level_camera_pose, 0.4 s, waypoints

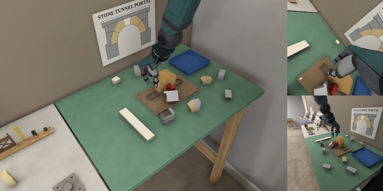R 1 566 671, 14 99 -8, -71 16 68, 14, tips 15 26 126, 15 67 127, 6 43 73. Base. Camera 655, -4 69 73, 100 5 0
R500642418514599492429516568014t500500500i500500500m500500500 B500500500

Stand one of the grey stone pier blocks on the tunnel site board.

R509635415512592536407497537040t500483498i500517498m500500502
